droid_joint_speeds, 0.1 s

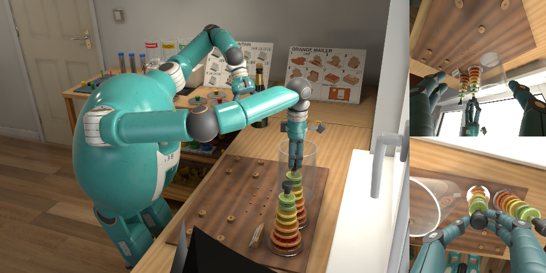R joints 108 28 -71 53 -86 98 -53, 579 -32 235, -1 0 -100, 21 -98 0, 23, tips 0 -20 146, 12 20 147, -12 20 147. L joints 107 102 -80 140 101 -51 -73, 383 194 273, 39 -41 -82, 73 68 0, 112, tips 0 65 146, 12 -64 147, -12 -63 147. Torso joints 467. Base. Camera 743 -1146 880, -34 83 -44, 93 35 -6

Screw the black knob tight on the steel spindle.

[0.02, -0.01, -0.03, -0.05, 0.05, 0.00, 2.04, 0.93, 0.000, 0.000, 0.000, 0.000, 0.000, 0.000, 0.000, 0.000, 0.000, 0.00, 0.00, 0.00, -0.01, 0.00, 0.00, 0.00, 0.11, 0.000, 0.000, 0.000, 0.000, 0.000, 0.000, 0.000, 0.000, 0.000, 0.000, 0.000, 0.000, 0.00]
